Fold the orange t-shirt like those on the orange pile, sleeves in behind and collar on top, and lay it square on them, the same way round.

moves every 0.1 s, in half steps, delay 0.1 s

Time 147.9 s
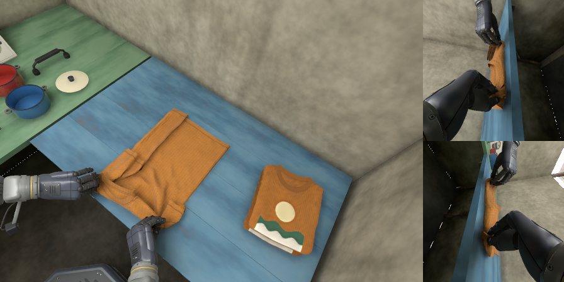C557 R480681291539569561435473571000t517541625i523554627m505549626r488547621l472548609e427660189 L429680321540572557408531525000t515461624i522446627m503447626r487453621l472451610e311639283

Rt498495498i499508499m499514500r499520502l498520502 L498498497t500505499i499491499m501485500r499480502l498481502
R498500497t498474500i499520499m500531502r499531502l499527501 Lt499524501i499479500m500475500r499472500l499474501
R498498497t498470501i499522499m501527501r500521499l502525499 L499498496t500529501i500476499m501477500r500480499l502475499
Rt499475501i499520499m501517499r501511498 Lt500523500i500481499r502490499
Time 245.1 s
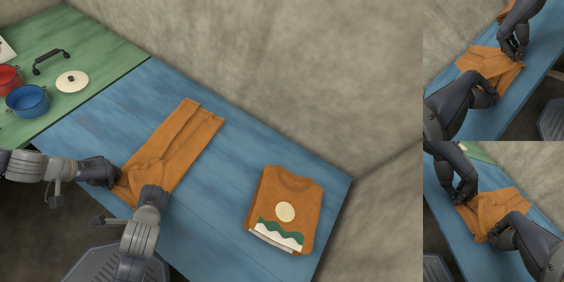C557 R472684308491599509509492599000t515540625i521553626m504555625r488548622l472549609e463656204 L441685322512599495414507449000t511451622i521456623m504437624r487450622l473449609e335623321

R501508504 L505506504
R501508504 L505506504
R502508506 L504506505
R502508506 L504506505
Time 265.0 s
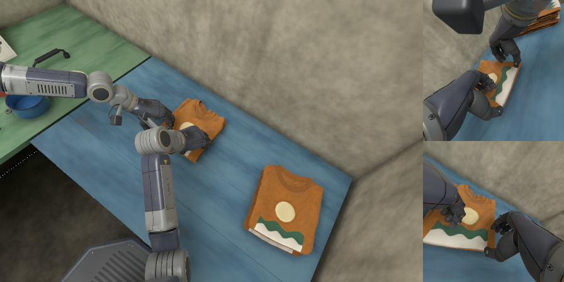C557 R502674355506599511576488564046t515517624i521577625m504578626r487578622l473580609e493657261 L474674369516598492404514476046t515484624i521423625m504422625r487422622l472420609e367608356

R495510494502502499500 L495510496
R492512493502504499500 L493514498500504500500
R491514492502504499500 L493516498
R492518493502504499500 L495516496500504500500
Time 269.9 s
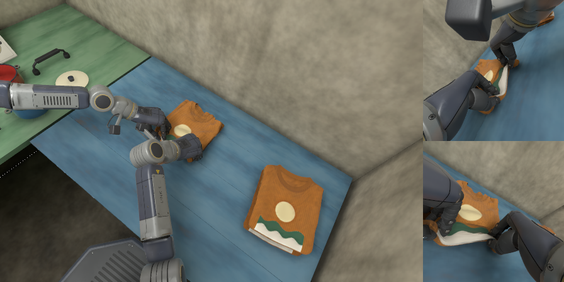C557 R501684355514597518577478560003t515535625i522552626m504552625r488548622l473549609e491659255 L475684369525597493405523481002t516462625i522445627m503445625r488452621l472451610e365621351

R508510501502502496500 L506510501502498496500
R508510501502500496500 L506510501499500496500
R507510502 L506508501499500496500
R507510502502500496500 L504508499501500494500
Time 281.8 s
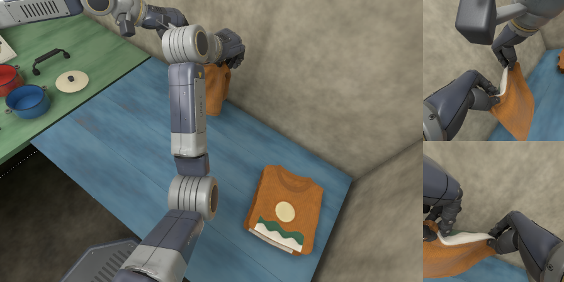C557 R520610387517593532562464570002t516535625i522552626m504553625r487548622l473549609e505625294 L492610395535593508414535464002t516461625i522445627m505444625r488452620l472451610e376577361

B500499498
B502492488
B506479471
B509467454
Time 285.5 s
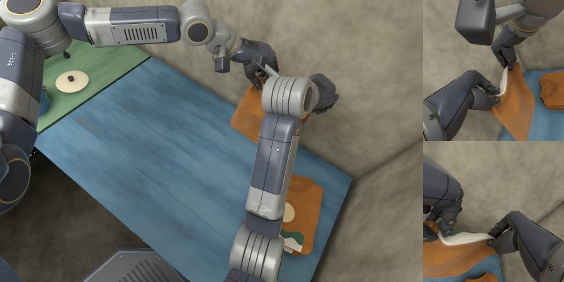C557 R571610353524593527575465555002t515535625i522552626m504553625r487548622l473549609e536625266 L546610367536593500408535485002t517461625i522445627m505444625r488452620l472451610e426577360

R519500485500496500500 L518500484500496500500
R521500484 L521500481
R523500484500496500500 L520500480502496499500
R525500483 L521502478e525476493
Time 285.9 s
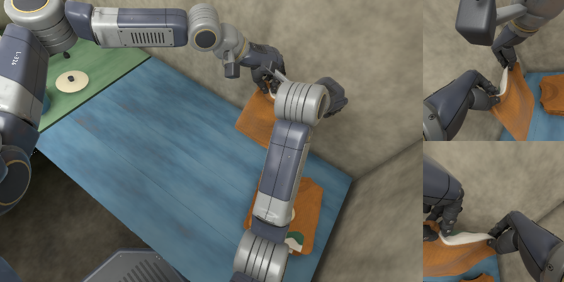C557 R576610351523593528574465557002t515535625i522552626m504553625r487548622l473549609e538626264 L550610364536593500408535482002t517461625i522445627m505444625r488452620l472451610e430575360

R526500482503496500500 L524502479500496500500e525480493
R526502482 L526500478500496500500e529482492
R528502481500496500500 L526500478500496500500e529486492
R528500478500496500500 L526500478501496502500
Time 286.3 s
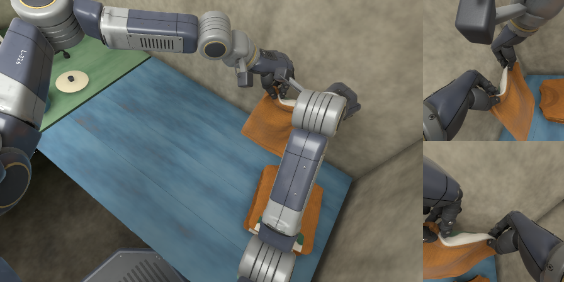C557 R582610347522593529573464559002t515535625i522552626m504553625r487548622l473549609e540627261 L556610359536593502409535480002t517461625i522445627m505444625r488452620l472451610e435570358

R528500478500496500500 L527500476500494500500
R530500479500496500500 L528500474502494499500
R531500478500494500500 L528500474502496499500
R532500475500494500500 L530500474500496500500
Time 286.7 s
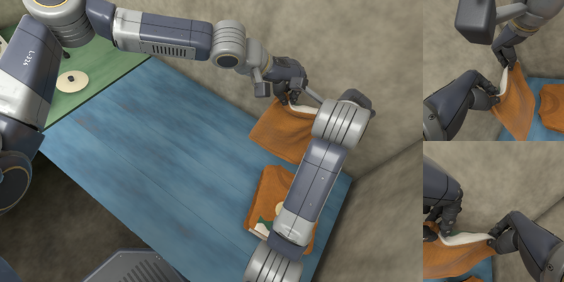C557 R589610343521593530571465561002t515535625i522552626m504553625r487548622l473549609e543627259 L562610354535593503409535477002t517461625i522445627m505444625r488452620l472451610e442567356

R532502475500496500500 L530502474500494500500e539488485
R533502477500496500500 L531502471500494500500e538488483
R535504473500494500500 L532502470500494500500e542494482
R536506472500494500500 L534504469502494499500e542498482
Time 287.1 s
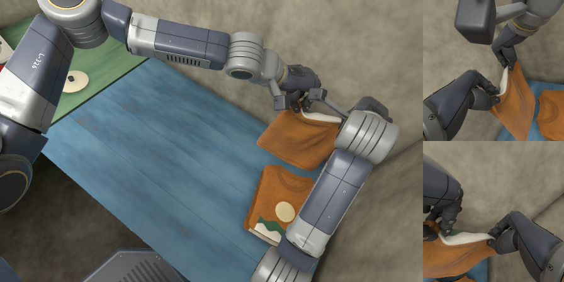C557 R596610338520593530568465564002t516535625i522552626m504553625r487548622l473549609e546627255 L569610349535593504410535473002t516461625i522445627m505444625r488452620l472451610e450565353

R536510472502494499500 L534508466502494499500e541500481
R530512477502494499500 L528514471500494500500e536500482
R521516481500496500500 L519516475500496500500e527502486
R506526485 L505524481
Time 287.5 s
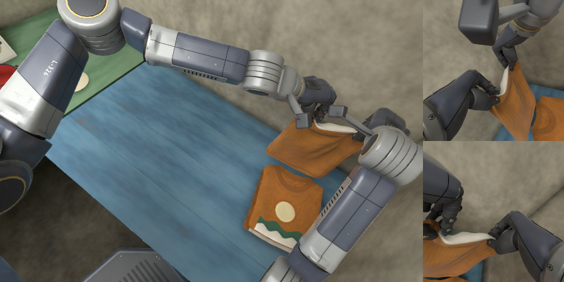C557 R604612333519593531565464567002t516535625i522552626m504553625r487548622l473549609e549629251 L577612342535593506412535469002t516461625i522445627m505444625r488452620l472451610e459565349

R495536486500498500500 L495534484500498500500
R489536483 L491536485
R488530479 L488534479
R488524471 L486526473
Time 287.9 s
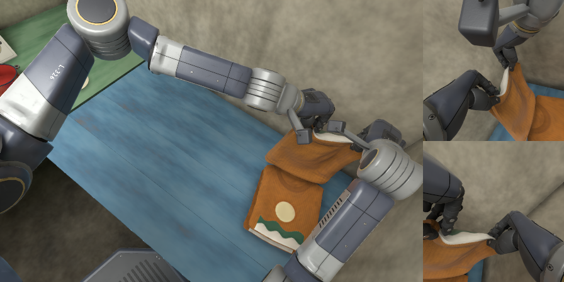C557 R605618330518593532564465568002t516535625i522552626m504553625r487548622l473549609e547634248 L577617339535593507412535468002t516461625i522445627m505444625r488452620l472451610e461567349

R484520467 L484520469
R483516465 L484516467e500500500
R484516467 L484516467e502500499
R487518470 L485518468e503506500
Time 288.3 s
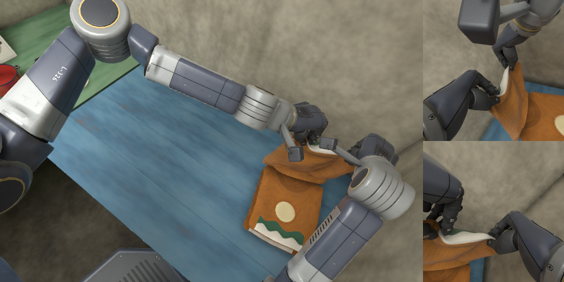C557 R602623323518593532564464568002t516535625i522552626m504553625r487548622l473549609e544640243 L574623333535593507412535468002t516461625i522445627m505444625r488452620l472451610e461569349

R486518473 L485520471e503506500
R486518475 L486518473
R489518476 L488518474
R489518476 L490518477
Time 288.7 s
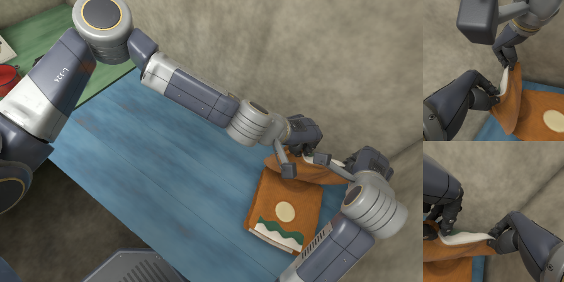C557 R599627317518593532564464568002t516535625i522552626m504553625r487548622l473549609e541645239 L571627326535593507412535468002t516461625i522445627m505444625r488452620l472451610e462570349

R488518479 L490518477
R490516480 L490516480
R491514482 L490514480
R492514483 L491514482
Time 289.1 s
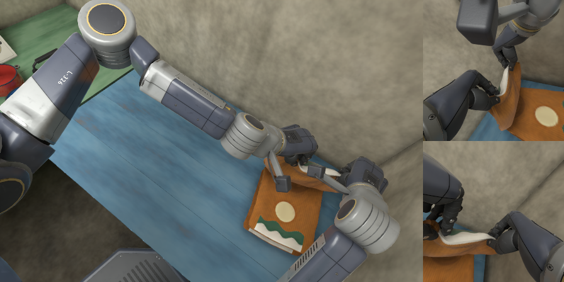C557 R597631313518593532564464568002t516535625i522552626m504553625r487548622l473549609e538648236 L569631322535593507412535468002t516461625i522445627m505444625r488452620l472451610e463573349

R495512486 L492514486
R495508491 L495508491
L498504497
hold
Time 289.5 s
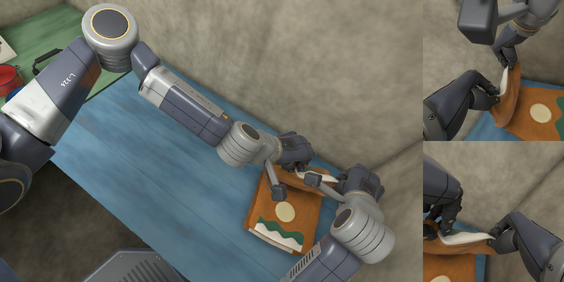C557 R596633310518593532564464568002t516535625i522552626m504553625r487548622l473549609e536650233 L568633319535593507412535468002t516461625i522445627m505444625r488452620l472451610e463574349

hold
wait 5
R495506494 L497506492
R493514485 L493512485
R492518481 L491518479e508506497
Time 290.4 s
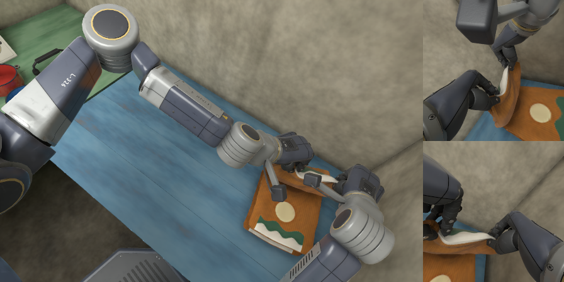C557 R596634309518593531564465568002t516535625i522552626m504553625r487548622l473549609e536651233 L568634319535593507412535468002t516461625i522445627m505444625r488452620l472451610e464575349

R491520479498500501500 L490522477
R490524477 L490524477498500501500
R490526475 L490526477
R490528475 L490528475
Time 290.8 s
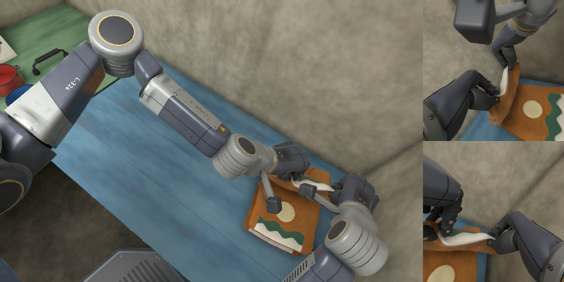C557 R594638305518593531564465568002t516535625i522552626m504553625r487548622l473549609e532654230 L566638314534594506412535468002t516461625i522445627m505444625r488452620l472451610e465577349

R490528475498500501500 L489530473
R488532474 L488532474e512518493
R488534474e473514475 L489534476498500501500
R490534475497500500500 L490534475
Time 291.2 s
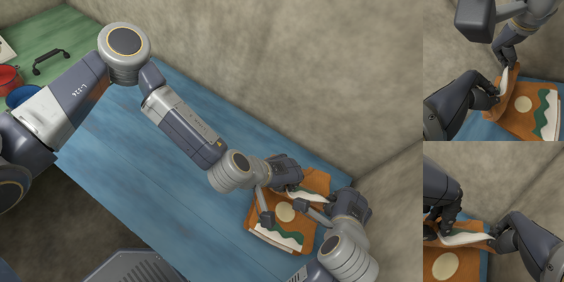C557 R592644300517594530564466568002t516535625i522552626m504553625r487548622l473549609e527658225 L564644309534594506412534467002t516461625i522445627m505444625r488452620l472451610e468582348

R490534475 L490534475497500500500
R489538476 L489538476
R491536479 L488538479
R490536480498500501500 L488538479
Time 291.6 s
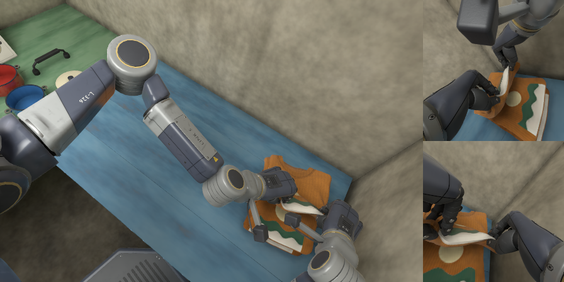C557 R590652294517594529564467569002t516535625i522552626m504553625r487548622l473549609e520660220 L562652304534594504412533467002t516461625i522445627m505444625r488452620l472451610e470588347

R490536480 L490536480498500501500
R491534482498500501500 L492532483e506516495
R491532485 L492532486e508518491
R490530487498500501500 L492532486498500501500e505520494
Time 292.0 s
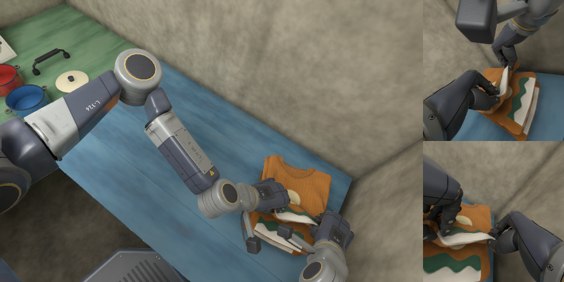C557 R588660290517594528565468569002t516535625i522552626m504553625r487548622l473549609e513662217 L561660299533594504412533467002t516461625i522445627m505444625r488452620l472451610e472594345

R491530489 L491528489e502520496
R494526489 L493524491e502520496
R495520491497500500500 L494520492e502516496
R496512495 L495514494e502504499
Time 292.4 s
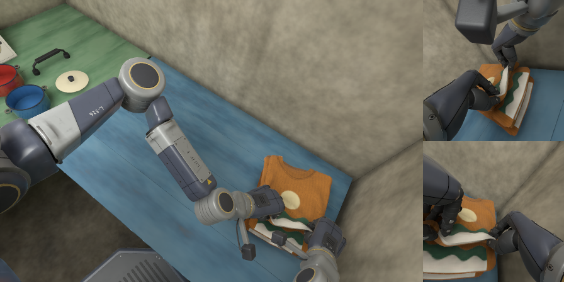C557 R587666288516595528565469569002t516535625i522552626m504553625r487548622l473549609e508663214 L559666297533594503411532467002t516461625i522445627m505444625r488452620l472451610e472598344

R496506498
hold
hold
R498502497 L498502497497500500500
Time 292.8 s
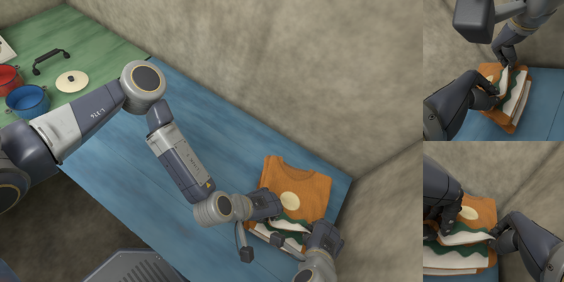C557 R586667287516595526565469570002t516535625i522552626m504553625r487548622l473549609e508663214 L559667296533594503411532466002t516461625i522445627m505444625r488452620l472451610e473599344

R495504494 L497504492
R494506489 L494506489
R494506489498500501500 L493506488498500501500
R494508489 L493506488
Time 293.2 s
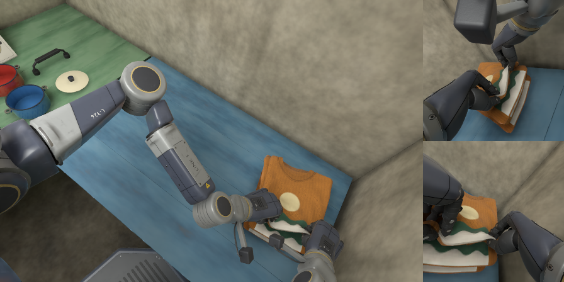C557 R586667286516595526565469570002t516535625i522552626m504553625r487548622l473549609e507663213 L558668295533594502411532466002t516461625i522445627m505444625r488452620l472451610e473599343

R495510486498500501500 L495508486498500501500
R495510486497500502500 L493510485
R493510488 L492510486497500502500
R494512489497500502500 L493512488
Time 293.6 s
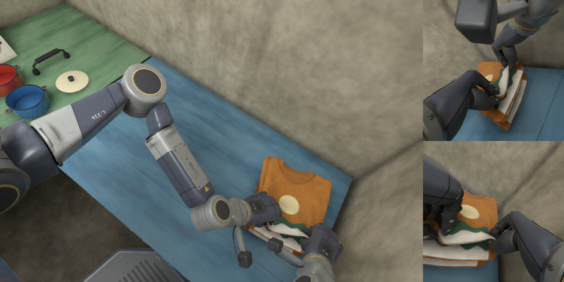C557 R585668284516595525565471570002t516536625i522552626m504553625r487549622l473549609e505664213 L557668293533595502411531466002t516461625i522445627m505444625r488452621l472451610e473601343

R494512489 L494512489496502501500
L494512489
R498512494 L495512491497500502500
hold
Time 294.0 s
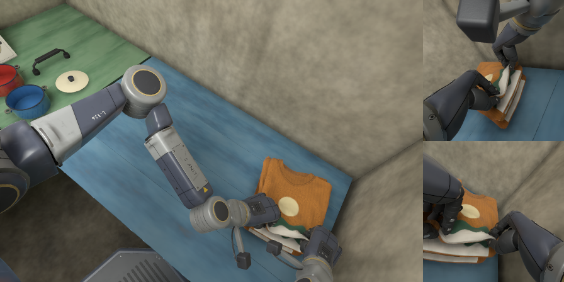C557 R584668283516596525565471571002t516536625i522552626m504553625r487549622l473549609e504664213 L557668293533595500411531466002t516461625i522445627m505444625r488451621l472451610e473601343

hold
hold
Rt503532485i498482492m500494496r500501500l499503500 Lt503467484i497521491m499507496r500499500l499497500
Rt501511495i499499498m500506499r500507500l496512501 Lt500489494i499502498m499496499r500488501l497488501
Rt500488500i500518501m500514500r499523500l498521501 Lt499514499i499487499m499485500r499477502l498476501
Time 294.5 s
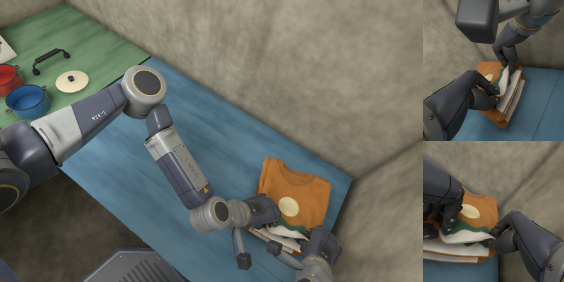C557 R584668283516596525565471571003t515537624i520554627m504554625r487550622l472551609e504664213 L557668292532595500411530465002t516461625i523444627m504443625r487450621l472449609e473601343

Rt500480501i501519500m500517501r499524500l500522500 Lt499522500i499482499r500481501l501477500
Rt500477501i501518499m500517501r501522499 Lt499525500i498482498m500483500r501485500l502486499
R500508500t499480500i501516497m500516500r501510499l501508499 Lt499521500i499485497m500487500r501486499l502492499
Rt499484499i500508497m500512499r501503499l501505499 Lt499517499i499495499m500490500r500492500l501496499
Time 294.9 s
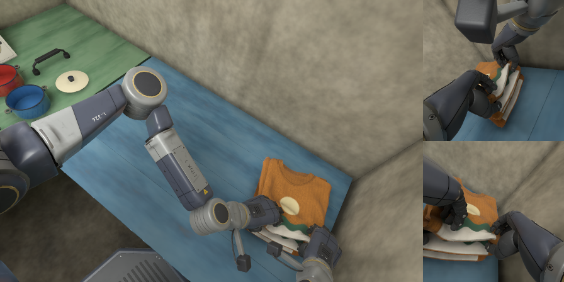C557 R584669282515596524565472571035t516523624i521573626m504573625r487575622l471574610e504664212 L557669291532595499411529465035t516476624i521426626m504426625r488428621l472426610e474602342

Rt499489499i500501500m500503500 Lt499514500i500500501m500499501r500497500
Rm500497501r500499500 Li501503501m500503500r500502500
Rt500498500i500497501 Lm500504500r500502500
Rt500501501m500496500 Lt500497501m500503500
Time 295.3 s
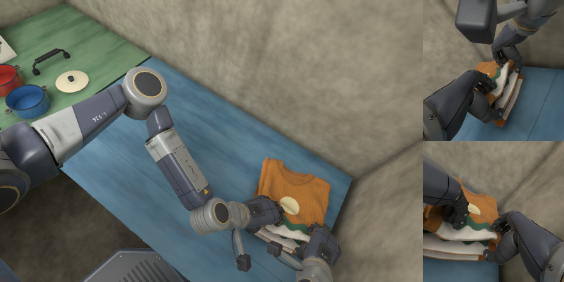C557 R584670282515596524565472571052t515510623i521577625m504578625r488576621l472578609e504664212 L557670291531595499411529465052t515490623i521424625m504422625r488423621l472422609e473602342

Rt500503501 Lt500492501
Rt500505501i500499500m500497499 Lt500491501m500503500
Rt500506501m500497499
Rt500507501 Lt500495500
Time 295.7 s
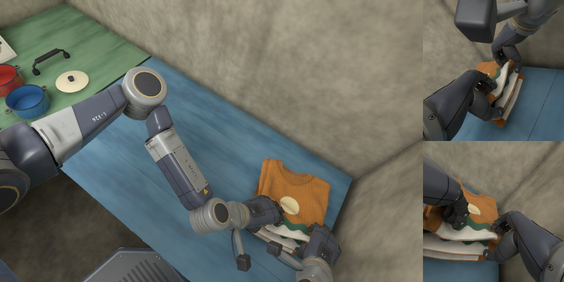C557 R584669282515596524565472571050t515511624i521576625m504576625r488576621l472578609e504664212 L556669291531595499411529465047t515486625i521424625m504423625r488424621l472422609e473602342

Rt500508500i500499500m500497500 Lt500495499i499501500
Rt500508500 Lt500495499m500503500
Rt501508499 Lt499495499
R497504500500500500500 Lt499495500
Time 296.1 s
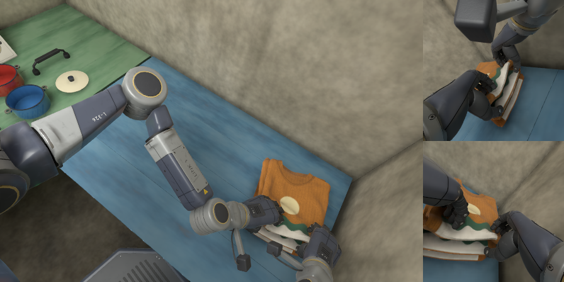C557 R584669282515596524565472571044t514517625i521575625m504575625r488576621l472578609e504664212 L556669291531595499411529465044t516483624i521425625m504424625r488424621l472422609e473602342

R496504498498500501500t501505500 L497504500500500503500
R496504498497500502500 L494504499
R496504495497500502500t500501500 L493504498498500504500i501501501
R496504495497500502500t500499500i500499501 L493504498498502504500t498498500m501504500
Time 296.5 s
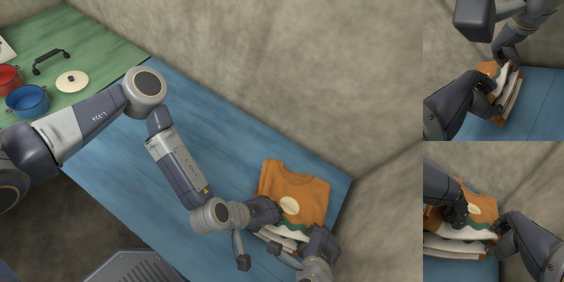C557 R584669282514596522565474571039t515522625i521575625m504575625r488576621l472578609e505664213 L556669291530595499411528465041t516480624i520425625m504424626r488424621l472422609e473601343

R496502495497500502500t500498500m500498500 L493502498499502506500m501504499
R494502495495500504500t500497500 L493502498
R494502495t500497500 L492504496498500504500t499501500
R495502496498500504500i500499499 L493504498498500504500t500502500i500500499
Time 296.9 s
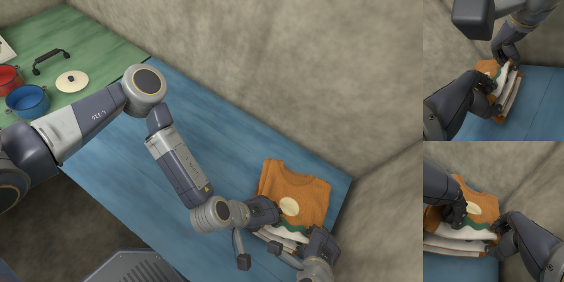C557 R583669281512597520566477572041t515520624i521576626m504576626r488576621l472578609e505664213 L555669291527596498409525466039t514479624i521425626m505425625r488424621l472422609e473600343

R495502496498500504500 L493502498498500504500t501503500m499503499
R495504494495500504500 L493502498498500504500
R495504494 L493502498499500506500i499500500m499502500r500501500e504486499
R494502495497500502500 L493502498499500506500
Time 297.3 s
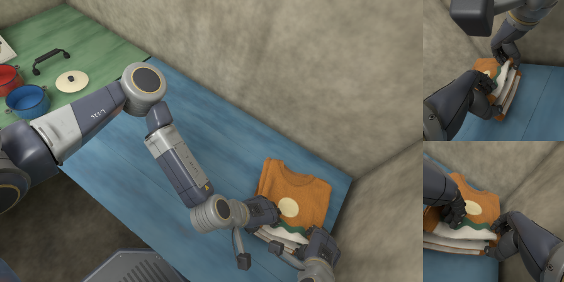C557 R582669280510598518566480572042t515519624i521575625m504576626r488576621l472578609e506664213 L554669290525597496409522465041t515481624i521425625m504426625r488424621l472422609e473600343

R494502495496500505500 L495502496498500504500
Rm501497499 L495504496
hold
L496504498i501500500
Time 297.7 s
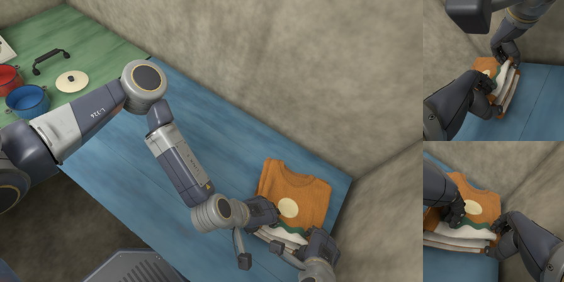C557 R582669279508598517567482572042t515519624i521576625m504575625r488576621l472578609e507663214 L553669290523597496408520466042t515482624i521425625m504425625r488424621l472422609e474598343

Ri499498500
Rm500498500
hold
Rm499499500
Ri500499500 Lm501503499r499501501
Li500501500
Ri501499500
hold
Lm500502500r500500499
Li499500500
Ri500499499
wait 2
R499496498 L497494500i500500499
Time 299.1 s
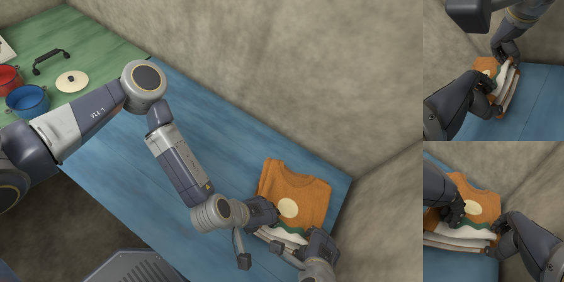C557 R582669279508598517567482572042t515519624i521575625m504575625r487576621l472578609e507663214 L553669290523597496408520465042t515482624i521425626m504425625r487424621l472422609e474598343

R499486498 L497486500
R499478498 L499478498
R497474500i500501501m500501500 L499474498i500500501m499500500
R497472500 L499472498m500498500
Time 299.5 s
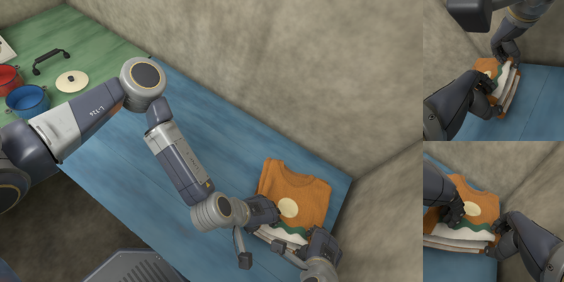C557 R582666279508598516567483572041t515519624i521574625m504574625r488576621l472578609e509663214 L553666290522597496408519465041t515482624i521425625m504427625r487424621l472422609e473596344

R499470498 L499470498e501472502
R495472496 L495470496
R491472495 L489472493
R487472493 L485472494
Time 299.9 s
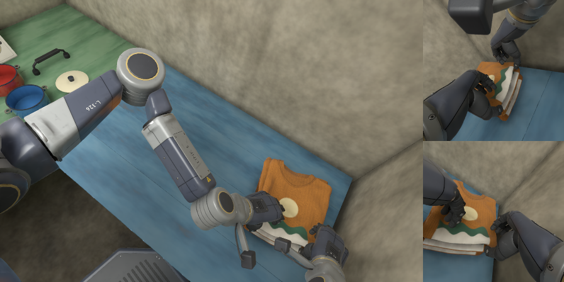C557 R581660279508598516567483572042t515519624i521576626m504575625r488576621l472578609e512662216 L553660290522597496408520465042t515482624i521425626m504425625r487424621l472422609e473591344

R484472489 L481472492
R483472488 L477474490
R482476486 L476478488
R479480486 L476480488e497478502
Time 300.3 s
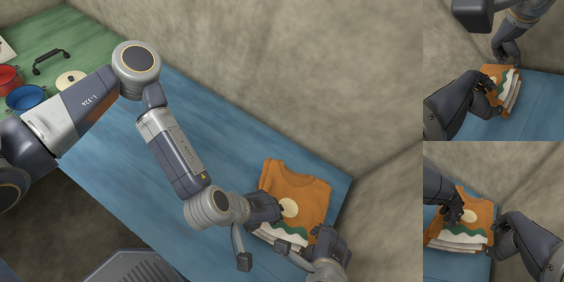C557 R579654277508598516567483572042t515519624i521576626m504575625r488576621l472578609e514662217 L549654288522597496408520465042t515482624i521425626m504425625r487424621l472422609e472588345

R479482486 L476482488e497478502
R480484488 L477486487e498488501
R484488489 L481488489e498492501
R489494493 L488494494e498496501
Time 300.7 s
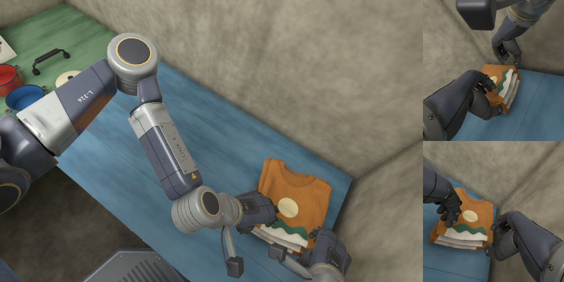C557 R574649274508598517567483572042t515519624i521576626m504575625r488576621l472578609e514662217 L544649286522597496408520465042t515482624i521425626m504425625r487424621l472422609e471585346

Le498504501
R499500498
hold
R497500500t500496500i500504500m500504500r500504500l500504500 L497500500t500504500i500496500m500496500r500496500l500496500
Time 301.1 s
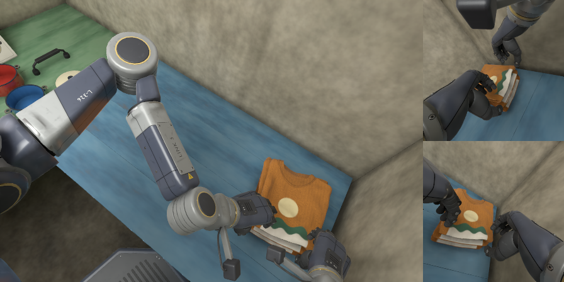C557 R573648274508598516567483572042t515519624i521576626m504575625r488576621l472578609e514662217 L543648285522597496408520465042t515482624i521425626m504425625r487424621l472422609e471585346

R491498502t500487500i500512500m500512500r500512500l500512500 L490498503t500512500i500488500m500488500r500488500l500488500
R485496504500500497500t500479500i500520500m500519500r500517500l501516498 L482496506502500499500t500520500i500480500m500481501r501481500l500484498
R482494506502500496500t501478500i500523499m500523500r500520500l500518495 L478494507t501521500i500477499m500477500r501480500l500482495
R479492506503500498500t500481499m500520500r500520500l500512495 L475492510503500498500t500519499i500483499m500480500r500480500l500488495
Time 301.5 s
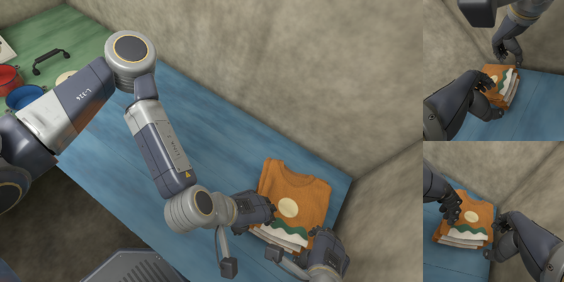C557 R572648274508598517567482572065t515507625i521587626m504586625r487587622l472589609e514662217 L541648286523597496408520465064t515492625i521413626m504414626r487413622l472411609e470584347

R479490506503500498500t500488498i500508499l499510495 L473490511t500512498l500490495e481482512
R478490507503498498500i500505499 L469490512503500498500i500495499e478482514
R475490510503498498500 L467490513l500497498
R473488511505500496500 L465490514504500499500t500501500
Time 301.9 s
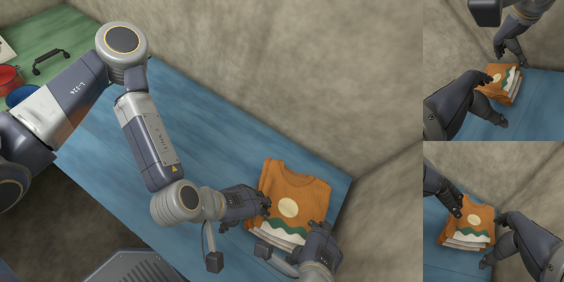C557 R568645276510598519566479572096t515488623i521604625m504606625r487606622l472602604e512662216 L535645288524597498409522466096t515511623i521396625m504394626r487394622l472397603e466582349

R473488511 L464488515
R472488509503500498500l500502499 L463486514503500498500
R472486509505500496500 L464486515503500498500e470482511
R472488509506500498500 L464488515503500498500e469480512
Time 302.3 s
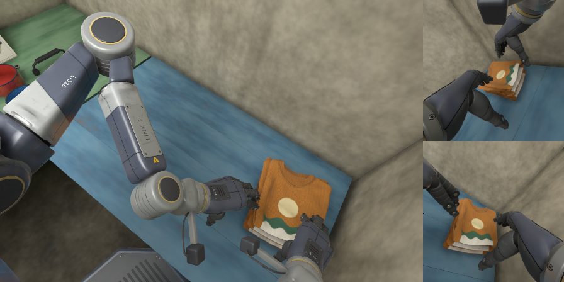C557 R562642278512597521565476572096t515487623i521606624m504606625r487607622l472603603e510663216 L528642292526597500409524466096t515512623i521395624m504394626r487393622l473398604e459580353

R472488509506500498500 L464490515503500498500
R472488509505500496500 L463488514503500498500
R473488511 L464488513503500498500
R475488510503500498500 L465488514503500498500
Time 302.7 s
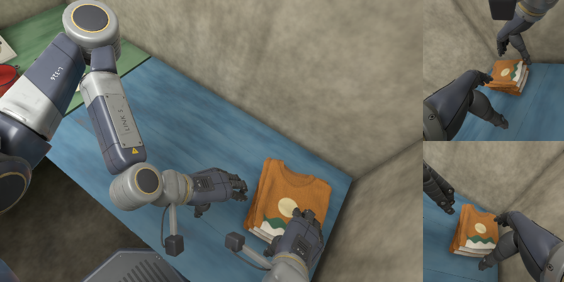C557 R556639281515596525565471570096t515487623i521606624m504606625r487607622l472604602e508663215 L520639296528596502409527467096t515512623i521395624m504394626r487393622l473398604e452577355

R476488508505500496500 L468490515504500499500e465482510
R476490508 L470490513504500499500e466480506
R478492507503500498500 L472492509e466486509
R481492505503500498500 L475492510502500499500e468488505
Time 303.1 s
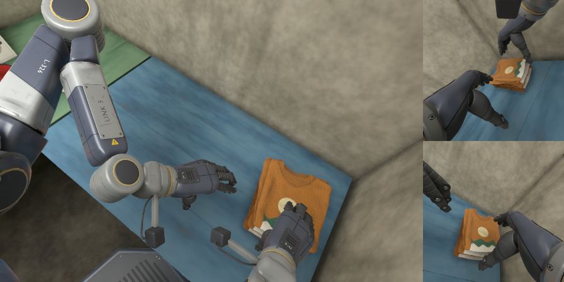C557 R551637283516595527564469570096t515487623i521606624m504606625r487607622l472604602e509663216 L513636299529596505410529468096t515512623i521395624m504394626r487393622l473398604e444574357

R482494506503500498500 L476494508503500498500e471490508
R485494504 L482496506e478492502
R491498502 L490498503
hold
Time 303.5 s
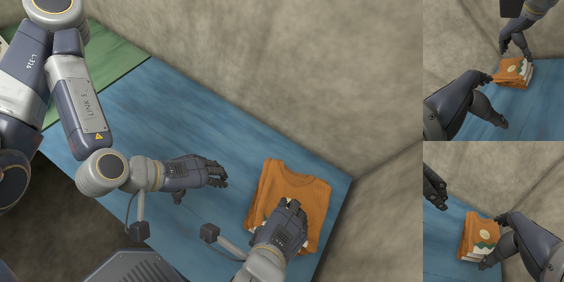C557 R547635285518594529564466569096t515487623i521606624m504606625r487607622l472604602e508663216 L508635301530595507410531468096t515512623i521395624m504394626r487393622l473398604e438572358

hold
hold
hold
hold
